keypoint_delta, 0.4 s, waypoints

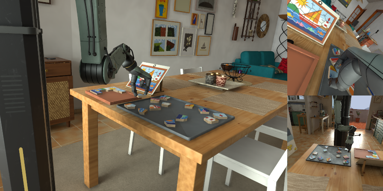R 0 309 1141, 3 100 1, 88 -3 48, 25, tips 20 26 148, 19 87 150, 8 53 77, -13 51 67. Base. Camera 371, 1 27 96, 100 -5 0

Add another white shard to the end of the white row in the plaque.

R473497533527501509480499516t501509499i502491498m500500500r500500500
